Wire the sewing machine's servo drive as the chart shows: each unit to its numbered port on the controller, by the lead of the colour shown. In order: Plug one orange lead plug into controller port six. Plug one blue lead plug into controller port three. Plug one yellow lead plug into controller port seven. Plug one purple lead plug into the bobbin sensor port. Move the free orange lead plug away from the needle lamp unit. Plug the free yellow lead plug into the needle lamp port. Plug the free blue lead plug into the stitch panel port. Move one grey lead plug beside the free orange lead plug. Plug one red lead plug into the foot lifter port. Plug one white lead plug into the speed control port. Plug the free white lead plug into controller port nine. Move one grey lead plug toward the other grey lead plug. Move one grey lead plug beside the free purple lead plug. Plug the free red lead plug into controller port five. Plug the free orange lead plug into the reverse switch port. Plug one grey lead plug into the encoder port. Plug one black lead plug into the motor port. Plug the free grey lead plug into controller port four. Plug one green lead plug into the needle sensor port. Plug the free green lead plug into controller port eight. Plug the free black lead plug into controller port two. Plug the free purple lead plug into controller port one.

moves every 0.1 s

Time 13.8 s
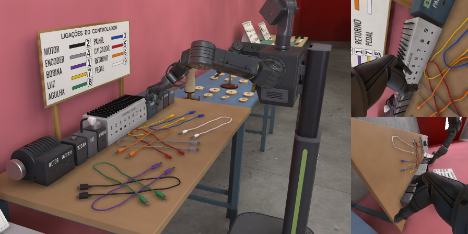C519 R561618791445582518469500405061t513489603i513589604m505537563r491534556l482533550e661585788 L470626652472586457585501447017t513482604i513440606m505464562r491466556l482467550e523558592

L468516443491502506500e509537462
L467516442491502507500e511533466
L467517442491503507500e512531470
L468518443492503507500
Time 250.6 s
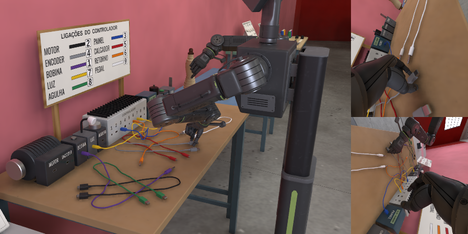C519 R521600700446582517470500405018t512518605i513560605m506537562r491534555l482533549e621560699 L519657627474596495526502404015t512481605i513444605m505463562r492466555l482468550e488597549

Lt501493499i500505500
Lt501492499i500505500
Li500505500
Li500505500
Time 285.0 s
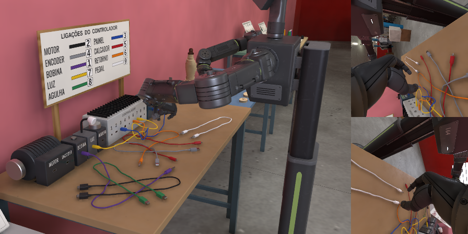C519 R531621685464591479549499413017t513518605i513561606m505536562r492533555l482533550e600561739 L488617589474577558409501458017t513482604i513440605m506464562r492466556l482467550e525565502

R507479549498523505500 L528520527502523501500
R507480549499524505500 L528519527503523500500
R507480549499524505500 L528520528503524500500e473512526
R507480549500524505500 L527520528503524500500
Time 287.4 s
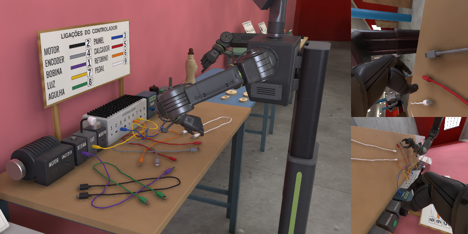C519 R536600736446582517469500405017t513518605i513561606m505536562r492533555l482533550e636561734 L523647624531571563409502542017t513482604i513440605m506464562r492466556l482467550e500586541

hold
hold
hold
R500503489500498500500 L496496494500497500500
R499508477500496500500 L491491489500492501500
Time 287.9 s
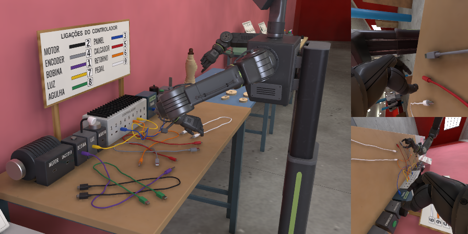C519 R536600735446582517470500405017t513518605i513561606m505536562r492533555l482533550e636561734 L522646623530571563409502541017t513482604i513440605m506464562r492466556l482467550e500586540

R498514460500493499500 L483484480499486501500
R497519446500491499500 L477479473499481501500
R496522436500490499500 L473475468498478501500
R496524433499489499500 L471474466498477500500
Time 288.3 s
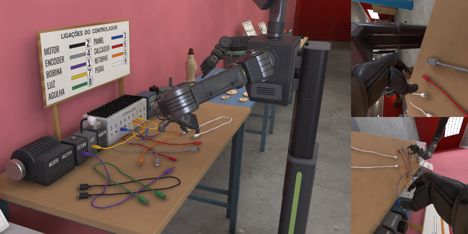C519 R535606720445583513478500402017t513518605i513561606m505536562r492533555l482533550e635561735 L515641616517572567403501523017t513482604i513440605m506464562r492466556l482467550e504581528

R496524432499489498500 L470474467498476500500e521475458
R495524432499488498500 L470474467497476500500
R495524432499488498500 L470474468497476500500
R496525432499488499500 L470474468497476500500
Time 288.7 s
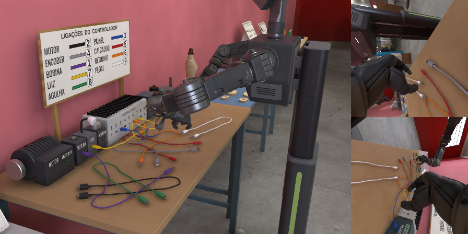C519 R533614698446584505491500400017t513518605i513561606m505536562r492533555l482533550e626562737 L505632605498575567400501496017t513482604i513440605m506464562r492466556l482467550e511573515

R496524432499489499500e451501508 L471474468498476500500
R496524432499489499500e445500506 L471473468498476500500
R496524432499489499500e437501502 L471474468498476500500
R496525432499488498500e431504498 L470474468498476499500
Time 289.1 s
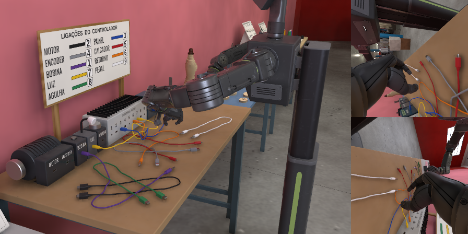C519 R531623675447585498503500400017t513518605i513561606m505536562r492533555l482533550e609563739 L494623595480576562405501469017t513482604i513440605m506464562r492466556l482467550e521567505

R496525432499488498500 L470474468497476499500
R496525433500488498500 L470474468497476499500
R496525433500489499500 L470473469498476499500
R496527434500490499500 L470473469498476499500
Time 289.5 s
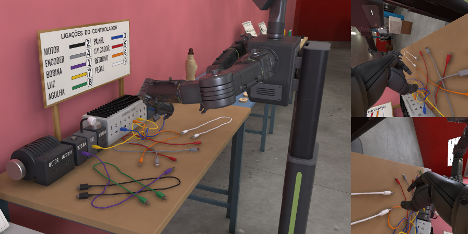C519 R530631653450586491517499401017t513518605i513561606m505536562r492533555l482533550e586566736 L483615584466578552417501444017t513482604i513440605m506464562r492466556l482467550e529563499

R496532437499491500500 L471473469498476498500
R496536442499493500500 L470473469498475498500
R497533454499495500500 L470473470498475498500
R499525467 L471474471498476499500
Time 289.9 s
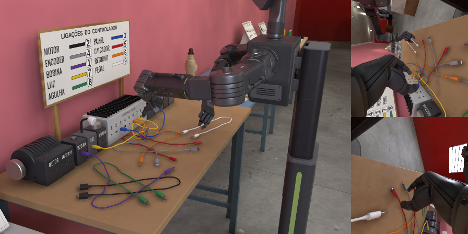C519 R528642633452587486525499403017t513518605i513561606m505536562r492533555l482533550e569579726 L473607573455581539436501423017t513482604i513440605m506464562r492466556l482467550e534561496

R500516481 L476478476498480499500
R500509490 L482482482499485499500
L490489489499491500500
R501502498
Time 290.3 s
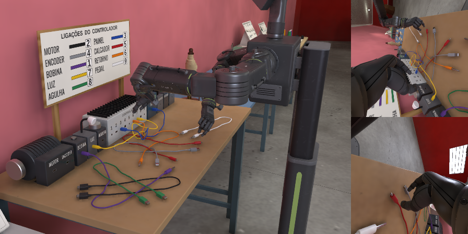C519 R528646628452587486526498404017t513518605i513561606m505536562r492533555l482533550e566584722 L465600565450582528452501412017t513482604i513440605m506464562r492466556l482467550e537560495

hold
hold
R501500500500499500500
hold
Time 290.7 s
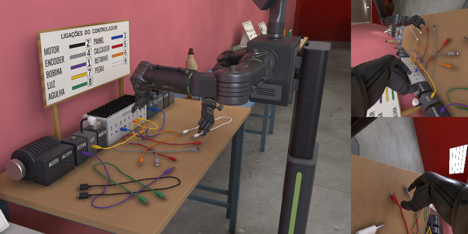C519 R528647628452587485526498404017t513518605i513561606m505536562r492533555l482533550e566585722 L465600565449582527453500412017t513482604i513440605m506464562r492466556l482467550e537560495

hold
hold
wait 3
R502500502 L502499502
R502500503 L502499503
